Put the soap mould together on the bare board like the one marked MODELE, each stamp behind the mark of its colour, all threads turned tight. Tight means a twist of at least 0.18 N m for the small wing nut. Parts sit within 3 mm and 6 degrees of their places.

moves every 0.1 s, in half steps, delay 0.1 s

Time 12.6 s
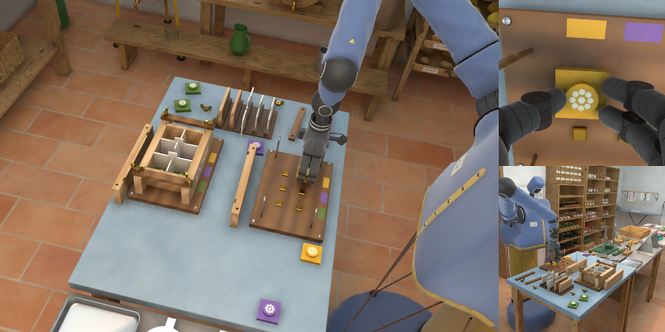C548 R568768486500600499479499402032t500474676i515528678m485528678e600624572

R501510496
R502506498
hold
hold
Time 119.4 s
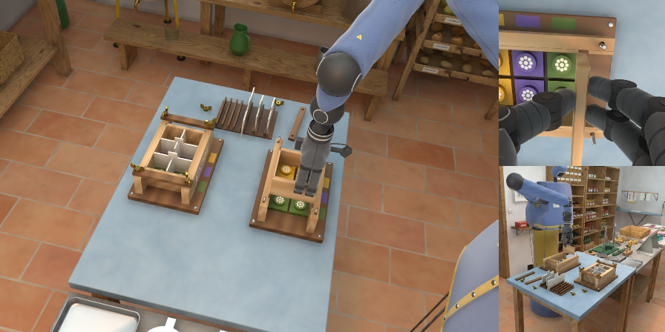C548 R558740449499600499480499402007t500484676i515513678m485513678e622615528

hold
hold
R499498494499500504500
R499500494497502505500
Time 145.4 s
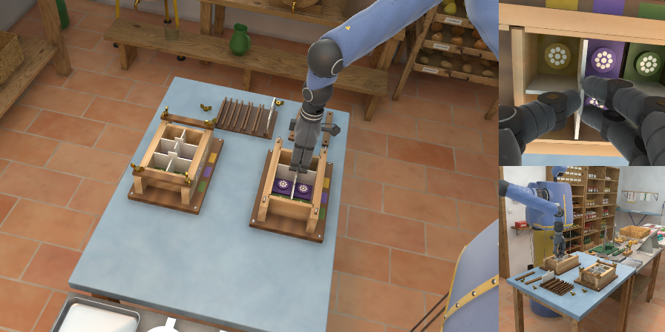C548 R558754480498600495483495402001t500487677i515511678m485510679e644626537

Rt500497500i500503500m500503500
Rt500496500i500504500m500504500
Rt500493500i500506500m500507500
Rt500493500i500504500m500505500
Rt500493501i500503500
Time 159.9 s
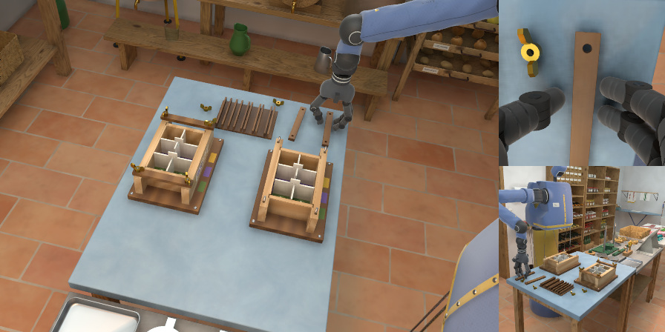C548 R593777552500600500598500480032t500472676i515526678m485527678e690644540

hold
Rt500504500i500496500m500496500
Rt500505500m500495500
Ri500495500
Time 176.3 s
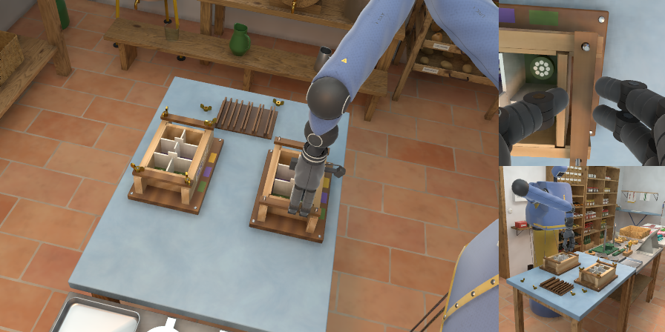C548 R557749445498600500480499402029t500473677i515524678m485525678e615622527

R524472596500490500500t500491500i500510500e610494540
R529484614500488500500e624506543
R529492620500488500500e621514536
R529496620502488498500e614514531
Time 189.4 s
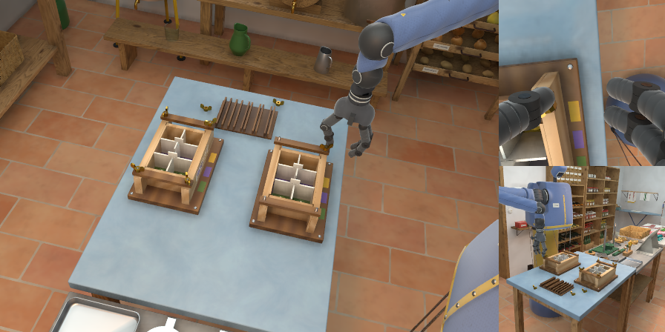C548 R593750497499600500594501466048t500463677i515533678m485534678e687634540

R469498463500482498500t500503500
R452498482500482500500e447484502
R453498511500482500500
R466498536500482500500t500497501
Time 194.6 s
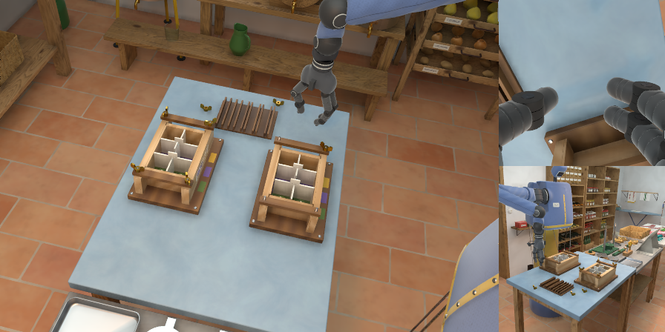C548 R568753538501600498586499449046t500465677i515533678m485534678e668631540

R450536606504464503500e433508497
R448534606504464503500e425512495
R451534602504464503500e422526495
R455530593504466503500e430538494
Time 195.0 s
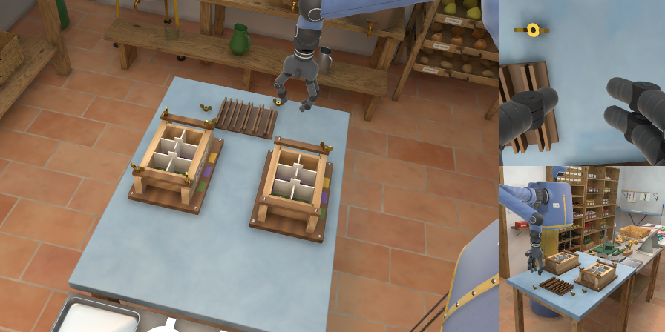C548 R557761561500600498596499473046t500465677i515533678m485534678e653633539

R465526575504474503500
R475516552504482503500
R484506529504490501500
R494500509504496501500
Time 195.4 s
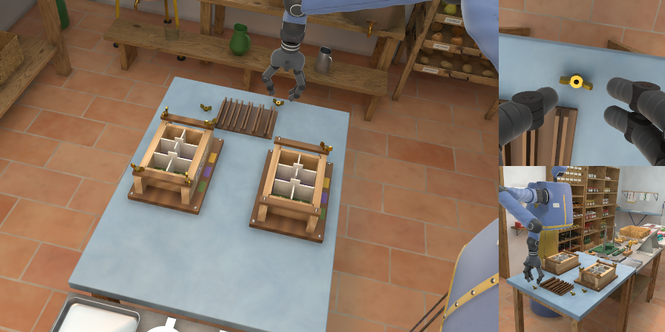C548 R550767576500600499599500490046t500465677i515533678m485534678e644636538

R498498498
hold
hold
R500508498
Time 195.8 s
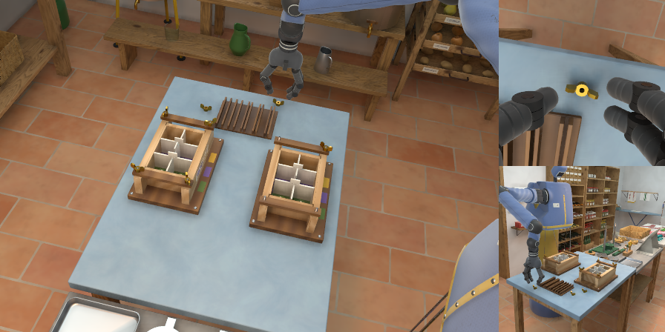C548 R550767576500600500600500491046t500465677i515533678m485534678e644637538

R500520498
R500530498e486534499
R500530498e492546500
R503528496
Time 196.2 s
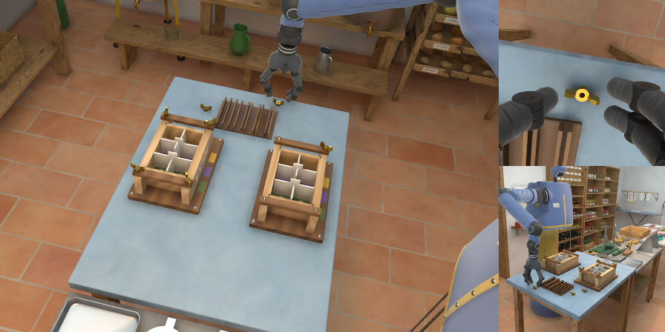C548 R549772576500600500600500491046t500465677i515533678m485534678e643642538

R503520496
hold
hold
hold
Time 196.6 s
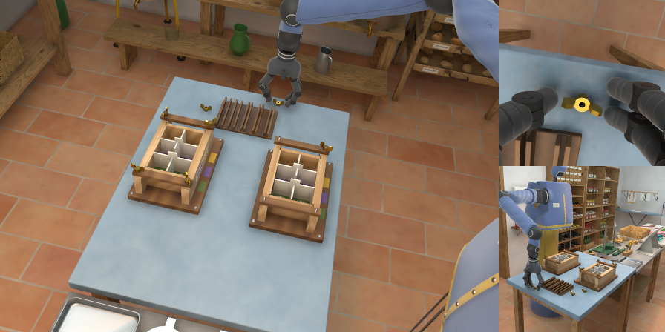C548 R550776576500600500600500491046t500465677i515533678m485534678e643644538

hold
Rt500504500i500496500m500496500
Rt500505500i500495500m500495500
Rt500505500
Rt500501500i500500501m500499500
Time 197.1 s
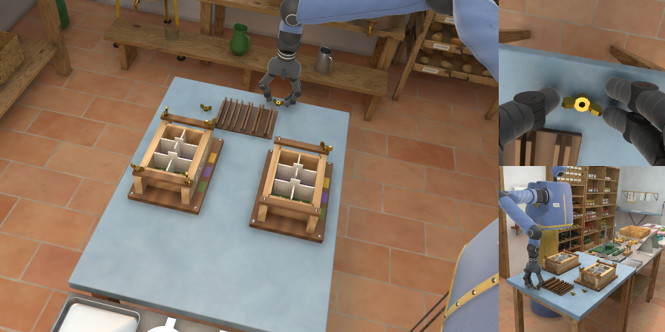C548 R550776576500600500600500491038t500470677i515529678m485530678e643644538

Rt500504499i500497500m500497500
Rt500509497i500494498m500494498
R500494498t500513496i500490497m500490497
R501480496t500511497
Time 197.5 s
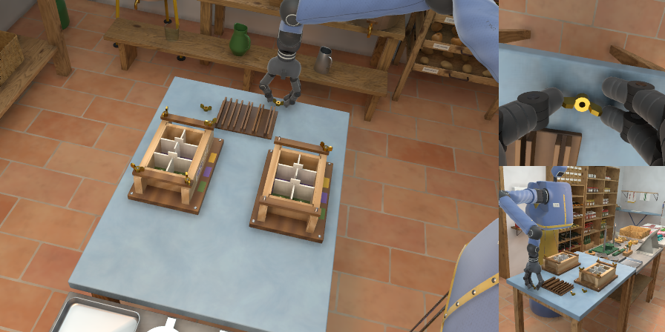C548 R550776576500600500600500491033t500473676i515526677m485529678e643644538

R500460488t500508498m500489497
R500442457500502500500t500506499i500499500m500490498
R497434424t500504499i500501501m500491498
R494434397500504500500t500503499i500503501m500493498
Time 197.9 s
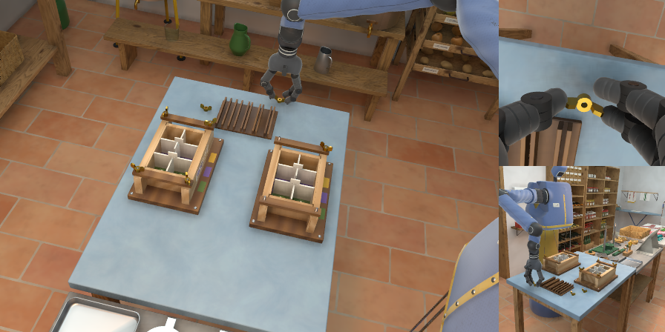C548 R549768571499600500599501490029t500474676i515520676m485530678e648639539

R492436384500506500500t500501500i500504501m500494499e512478500
R493438378498506498500t500501500i500504501m500495499e504478499
R491438378498506498500t500501500e500478498
R492440376498506498500i500502501e496478497
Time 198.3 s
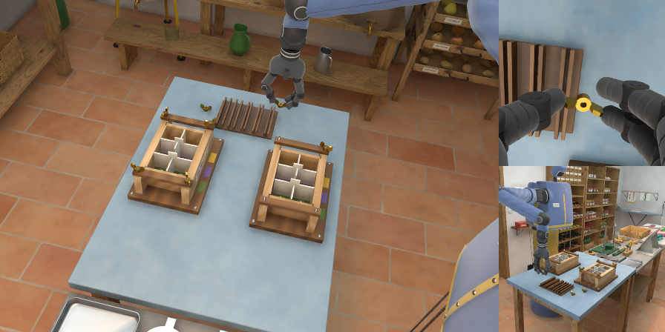C548 R548755548499600501599501486032t500472676i515524677m485530678e652634539

R494438376498506500500e493480496
R494438376496506499500e485478495
R493442378e479476494
R493456391498504498500e469462490
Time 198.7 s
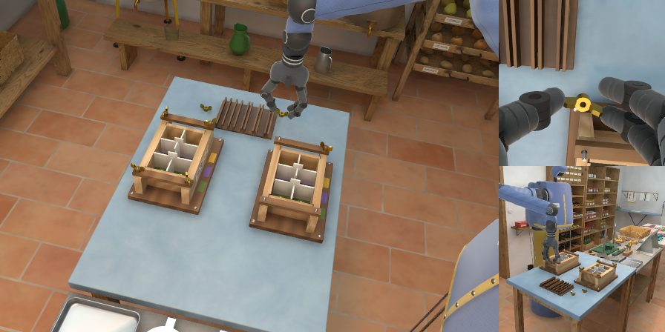C548 R546742520499600501598501482033t500472677i515525678m485530678e651628538

R494472409498504498500t500501500i500501500e469466490
R497496442m500496500e477484493
R499516473
R501516494
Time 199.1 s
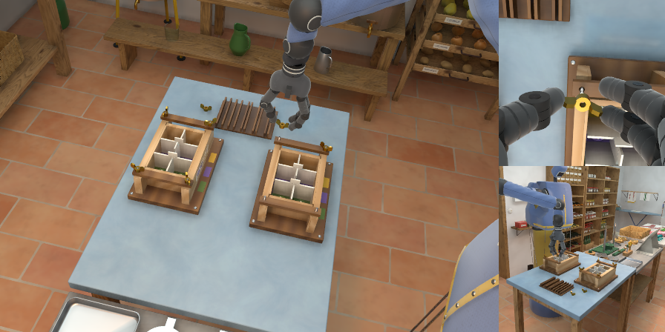C548 R546740507500600501598501480034t500472677i515526678m485529678e646624537

Rm500497499
Ri500501500
Rt500501499m500498499
hold
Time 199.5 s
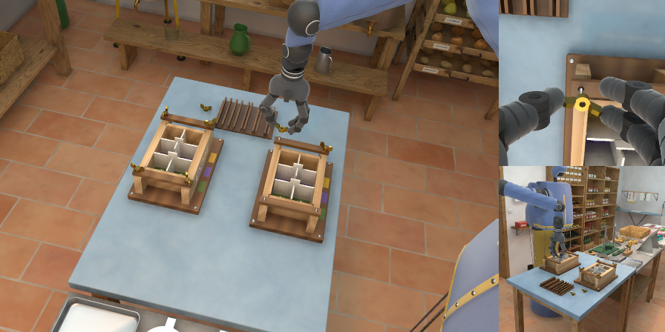C548 R546742508500600500598500480034t500471677i515526678m485529678e645624537

hold
R499508496500502500500t500504499i500498500m500495499
R499518496t500507498i500496499m500493498
R499522496t500509498i500494499m500491498
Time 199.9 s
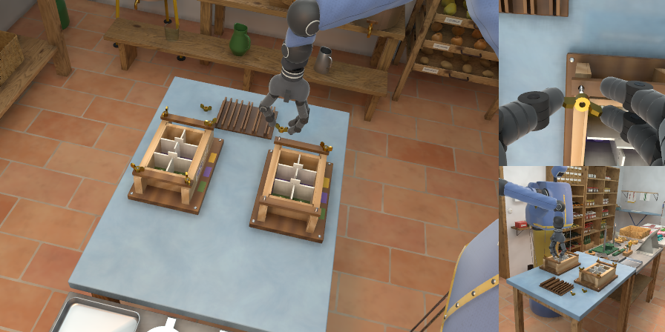C548 R545743507500600500598500479034t500472676i515526678m485529678e645625537

R499518496t500508498i500496499
Rt500506499m500493499
R501500496t500503499i500501500m500494498
Rt500501500i500503501m500495499
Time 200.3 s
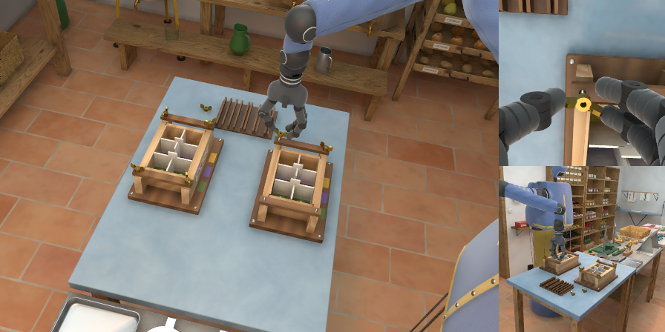C548 R545746507500600500598500479030t500473676i515522677m485530679e644627537

hold
Rt500501500i500503501m500496499
R500500498t500501500
R500504498t500501500i500502500m500497499
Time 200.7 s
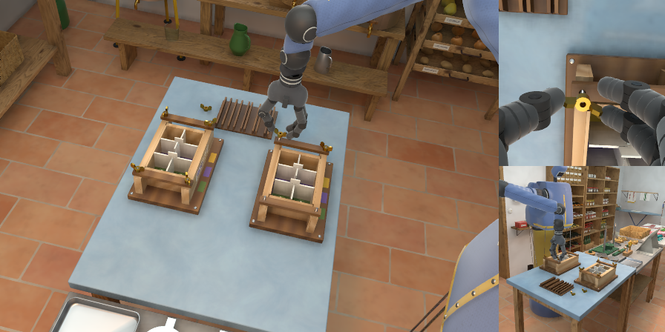C548 R545747507500600500598500479033t500472677i515525678m485530678e644627537

R500506498
R501506496
R501508496t500501499i500501500
R501508496
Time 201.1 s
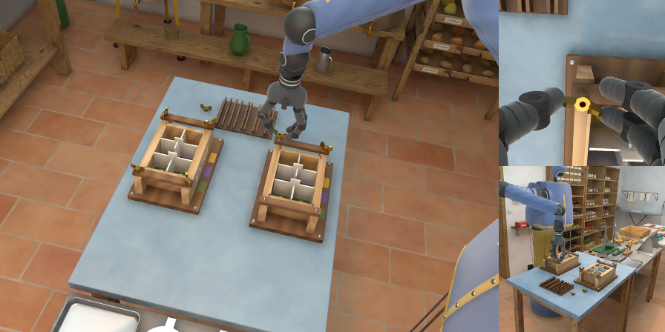C548 R545748507500600500598500479034t500471677i515526678m485529678e643628537

R500504498
Rt500503499i500499500m500496499
Rt500506499i500497499m500493499
Rt500508498i500495499m500491498
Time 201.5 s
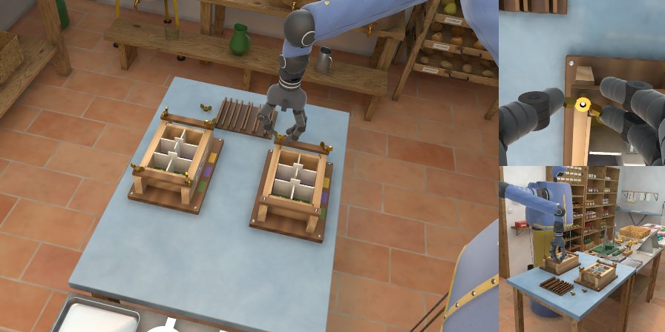C548 R545750507500600500598500479033t500472676i515526678m485530678e643628537

Rt500506498i500496499m500493498
Rt500501499i500501500m500498499
Rt500498500i500504501m500501500
Rt500496500i500506501m500502500
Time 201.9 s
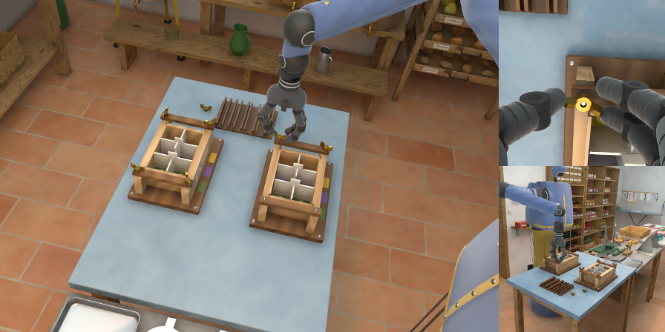C548 R545750507500600500598500479033t500472676i515524677m485530678e643628537

Rt500496500i500506501m500503500
Rt500495500i500506500m500504500
Ri500505500
Rt500497500i500504500m500501500
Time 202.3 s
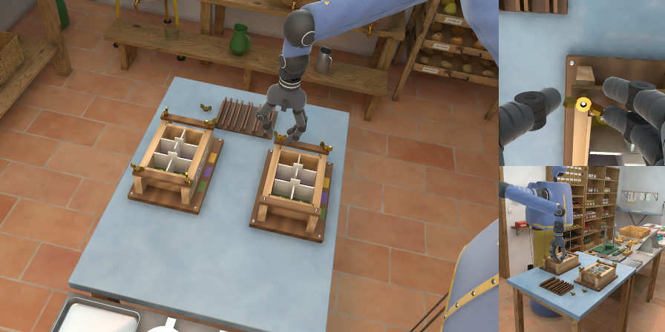C548 R545750507500600500598500479043t500467676i515531678m485534678e643628537

hold
R503496496
R504496493
R502496482
R500494471
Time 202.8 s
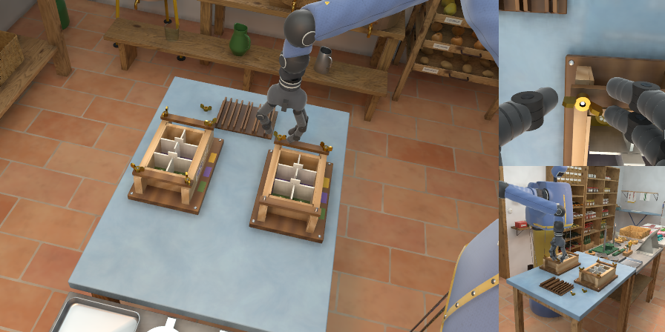C548 R545750507500600500598500479046t500465676i515533678m485534678e643628537

R508494471
R516496479e508498502
R517502497500498500500
R513504517500494500500
